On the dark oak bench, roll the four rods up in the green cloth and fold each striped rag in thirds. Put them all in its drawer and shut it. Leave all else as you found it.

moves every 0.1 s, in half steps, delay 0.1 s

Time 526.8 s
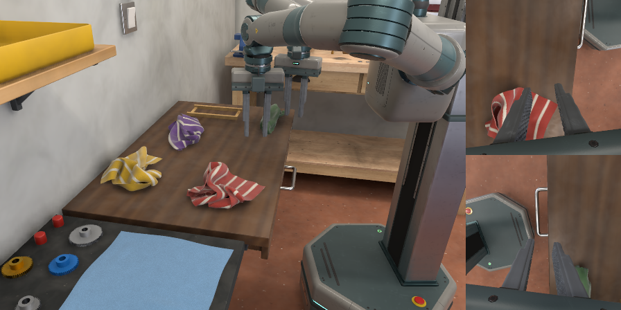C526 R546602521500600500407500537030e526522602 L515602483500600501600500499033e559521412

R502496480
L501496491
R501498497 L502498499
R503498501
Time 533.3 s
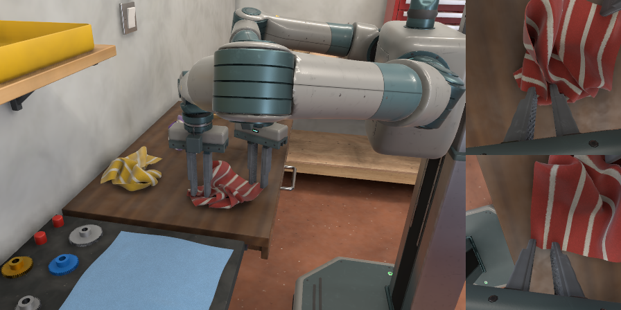C526 R517631467500600500418500557024e512542549 L480626447500600500598500480022e507534371

R500502504500500500496 L503498501500500500492
R498502505
R496502506500500500495 L503498501500500500497
R494502507
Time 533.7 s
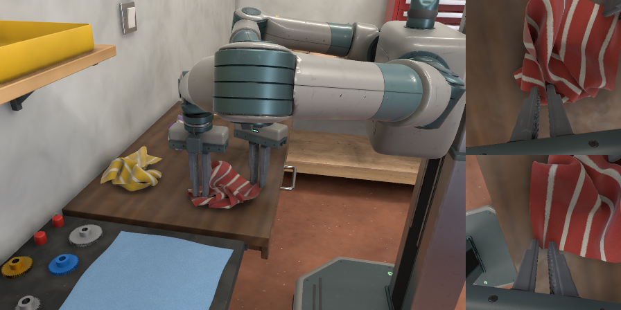C526 R516631467500600500418500557015e512542549 L480626447500600500598500480013e507534371

R494500507500500500497 L501498502500500500497
R494500507
R494502507500500500495 L501498502500500500495
R496502506
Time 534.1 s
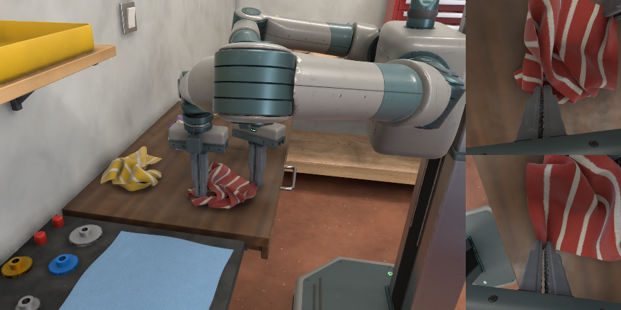C526 R515631468500600500418500557005e512542550 L480626447500600500598500480003e507534371

R498500505
hold
L503498501
hold
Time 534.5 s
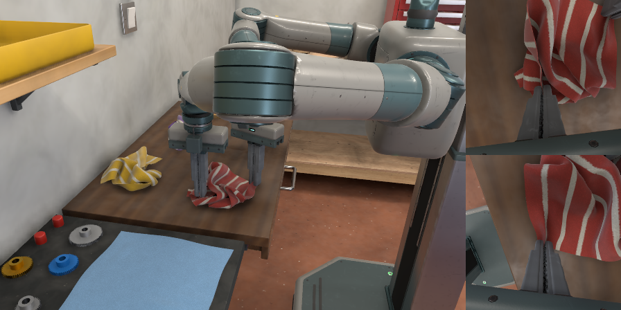C526 R514631468500600500418500557003e512542551 L480626447500600500598500480002e507534371

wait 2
R500492506500494500500 L504488498
R498482510500488500500 L503478497
R497468514500480500500 L504464494
R496456517500474500500 L506456493
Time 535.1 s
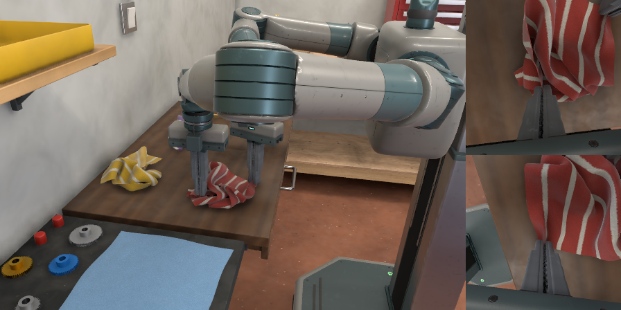C526 R514629469500600500415500552003e513541552 L480624446500600500598500480002e508533370

R497448519500468500500 L508446492e513474490
R495442519500464500500 L509440490e516468491
R494436522500462500500 L508434488
R493434525502460499500 L508432488
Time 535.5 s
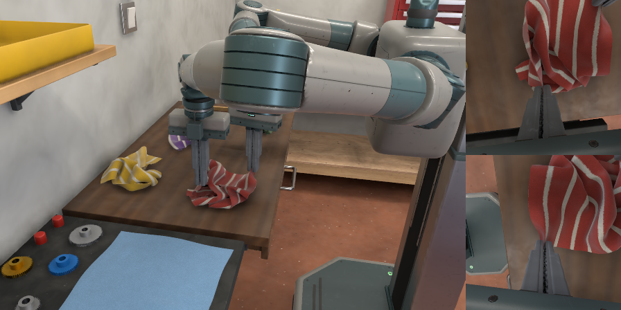C526 R513620472500600499406500535003e514536556 L481614445500600500598500480002e511528367

R491432525500458500500 L506432489
R490432524502458499500 L506432489
R490434524500458500500 L504434490
R491438521500460500500 L502438490
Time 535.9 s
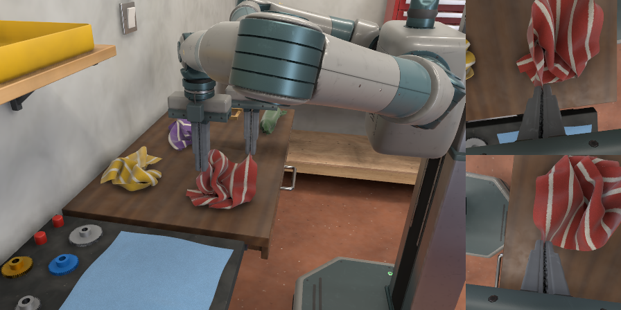C526 R511609476500600500401500511003e515531560 L482604443500600500598500480002e514524365

R490440522500462500500 L501442491
R490442522500464500500e510474520 L501444491
R487444521500464500500 L500444494
R487442521501462502500 L499444492e512474502
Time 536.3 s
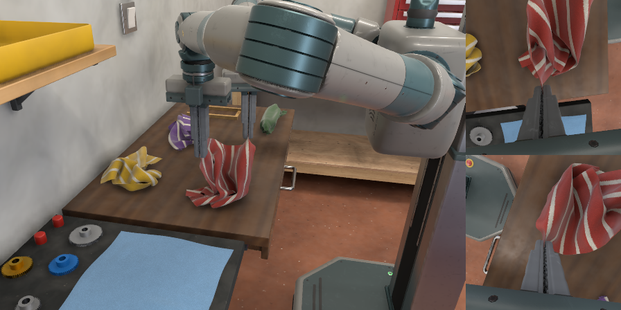C526 R509600479500600500400500492003e517528563 L482595441500600500598500480002e516522364

R484440520501462502500 L497444493
R483440522500460500500 L497444493
R483438520500460500500 L496442495
R481438521500460500500 L493442494
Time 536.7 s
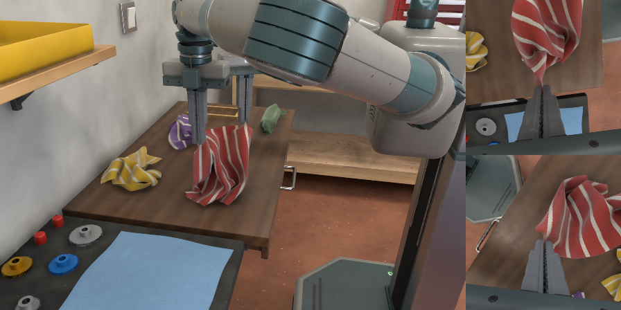C526 R506589483500600500405500467003e519523567 L481585440500600500598500480002e519517364

R479438522500460500500 L493442494
R480438524502458499500 L493442494
R479438522503458501500 L493442494
R479440522501458502500 L493444494e506476508
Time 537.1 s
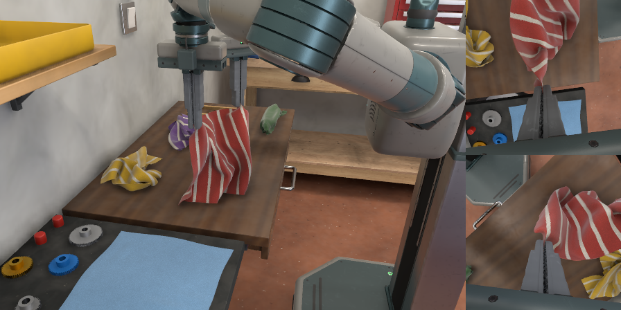C526 R502580486500600500414500449003e520521569 L479577439500600500598500480002e520515364

R479440522500460500500 L493444494
R477440523500460500500 L493444494
R477440523500460500500 L492446497
R478442520500462500500e513470501 L491446495
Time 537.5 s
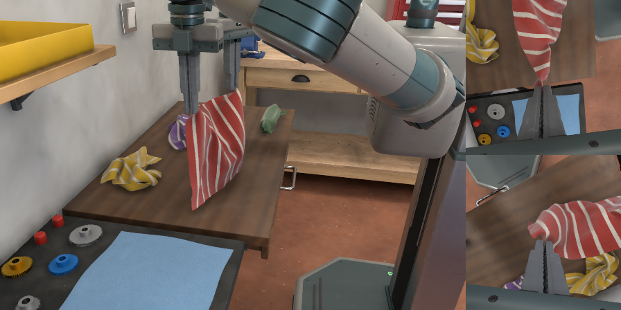C526 R498571489500600500429500430003e521519570 L478568437500600500598500480002e521511365

R478444520501462502500e518458501 L492448497
R480444519501464502500e517460499 L493450494
R480446519501466502500e519458499 L492452497
R480450519500466500500e518460497 L492454497
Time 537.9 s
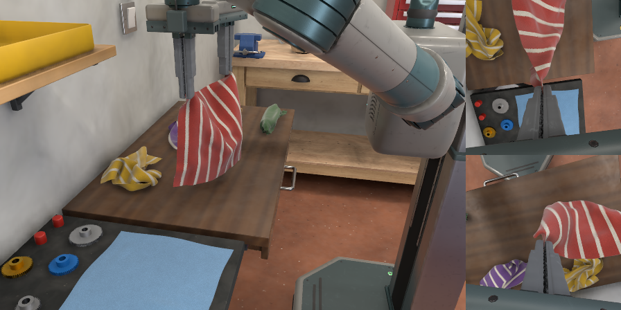C526 R494561492500600500445500416002e523513570 L476560436500600500598500480002e522508366

R480454519500468500500e516466496 L492458497
R484454518500470500500e517466495 L495460498
R485458517501472502500e517466495 L495462498
R487460514501474502500e514472492 L495464498
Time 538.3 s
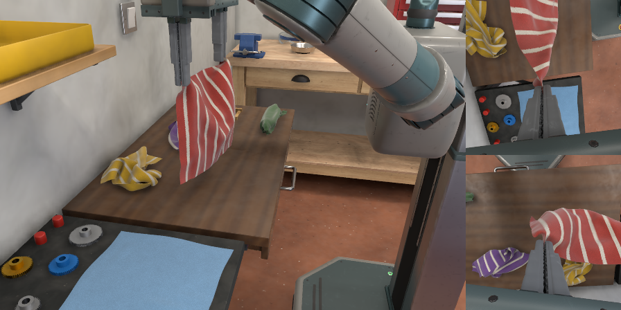C526 R490553495500600500463500407002e527505569 L474552435500600500598500480002e522505368

R488464512501476502500e508484492 L497466497
R488468512500480500500e503492492 L497470497
R489472511500482500500e503490492 L497474499
R493476509500486500500e506488493 L498480501
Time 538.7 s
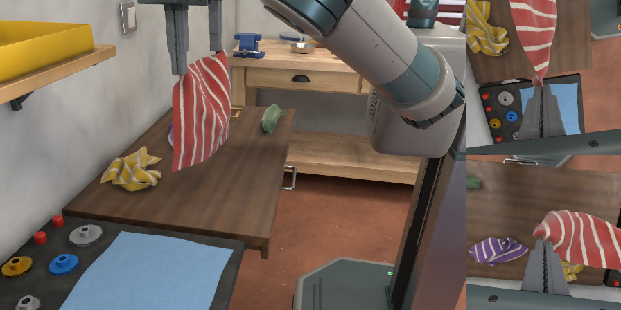C526 R488548497500600500475500403002e529502568 L473548435500600500598500480002e522503370

R497484508500490500500e505492496 L501486502
Re503496497 L503492501
hold
R503498501
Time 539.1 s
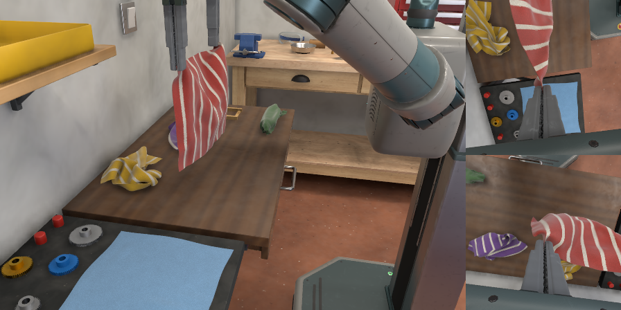C526 R487546498500600500480500402002e530500568 L473546435500600500598500480002e523502370

hold
hold
hold
hold
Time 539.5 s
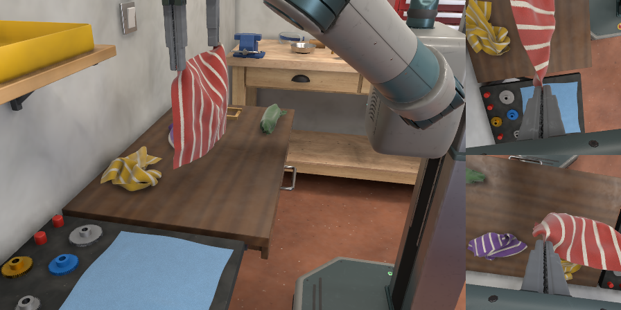C526 R487546498500600500480500402002e530500568 L473546435500600500598500480002e523502370

hold
hold
hold
hold
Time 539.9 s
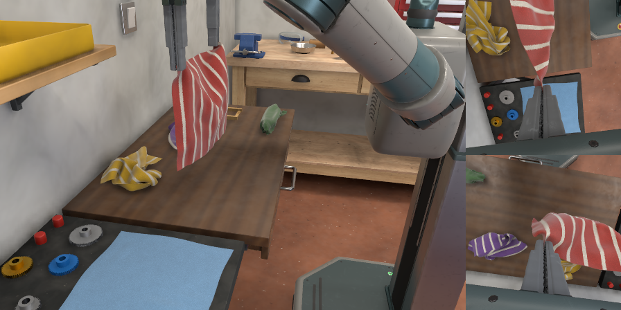C526 R487546498500600500480500402002e530500568 L473546435500600500598500480002e523502370

hold
hold
hold
hold
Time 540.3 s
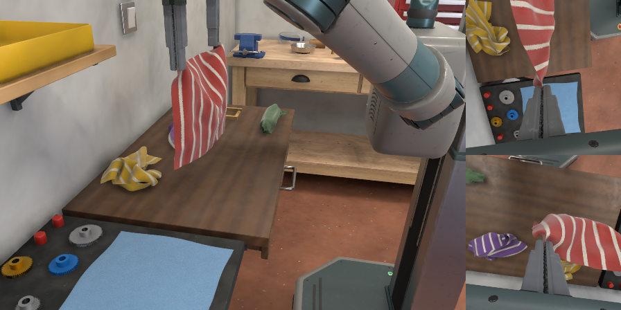C526 R487546498500600500480500402002e530500568 L473546435500600500598500480002e523502370

hold
hold
hold
hold
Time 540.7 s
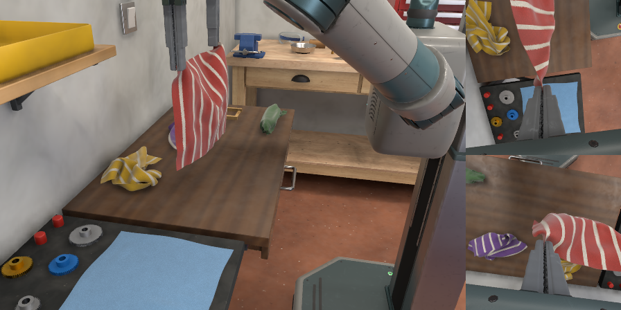C526 R487546498500600500480500402002e530500568 L473546435500600500598500480002e523503370

hold
hold
hold
hold
hold
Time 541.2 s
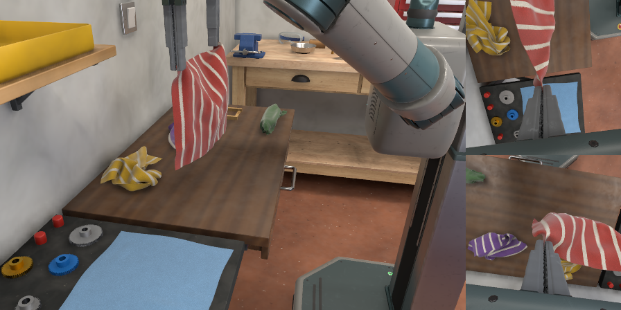C526 R487546498500600500480500402002e530500568 L473546435500600500598500480002e523503370

hold
hold
hold
hold
R516502497 L516502496
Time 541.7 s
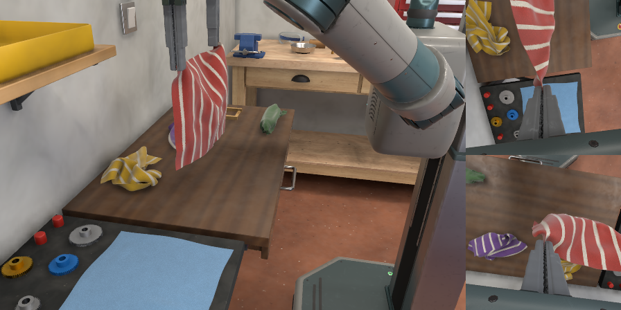C526 R487546498500600500480500402002e530500568 L473546435500600500598500480002e523503370

R529506492 L531506491
R548512486 L551510483
R561514481 L564514477e530512457
R573520478 L576518470
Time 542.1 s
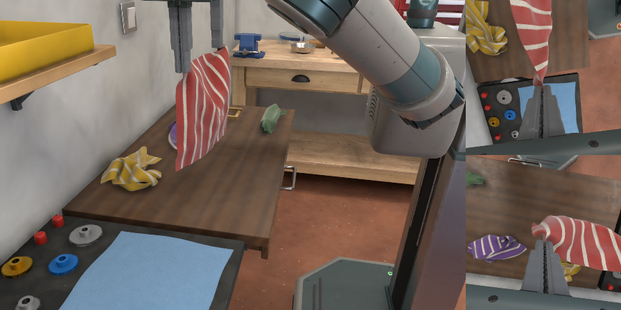C526 R492548496500600500480500402002e530500570 L478548433500600500598500480002e526504365

R582522474 L586522466
R588526472 L594524465
R592528470e507492501 L597528463
R592530470e506490498 L597530463e546532444
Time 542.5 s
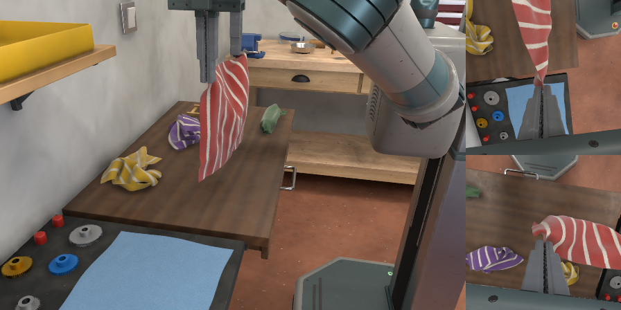C526 R505552491499600500480500402002e531499571 L491552427499600500598501480002e533509355

R592532472e505490496 L598532465e547532446
R589536474 L593534468e544534449
R583538476 L586536472e540536455
R572540481 L575538477
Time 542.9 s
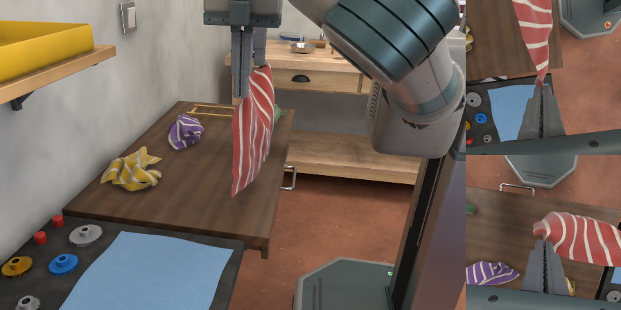C526 R519557486499600500480500402002e532497570 L507557421499600500598501480002e541514346

R561540485 L564540482
R552544489 L553544486
R543550493 L544550490
R537558495 L536556493
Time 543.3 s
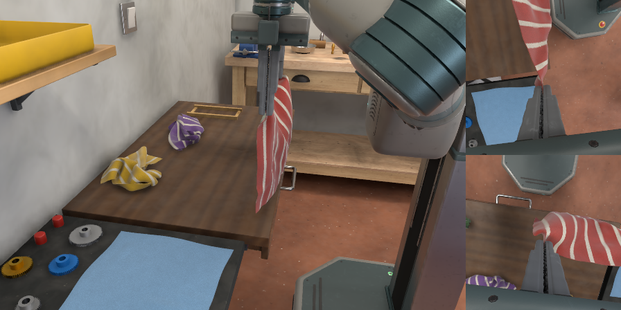C526 R529565483500600500480500402002e531498568 L517565418500600500598500480002e545520341

R531562496 L533562495
R526566495e484522492 L525566498
R519566499 L519566499
R507566501 L507564501
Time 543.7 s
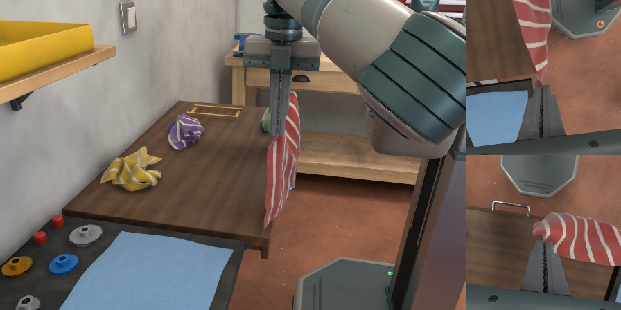C526 R533574483500600500479500402002e529500567 L521574417500600500598500480002e546525338

R491564504 L493562503e496522495
R473562507 L474562506
R457560512 L459560511
R445560514 L447560514
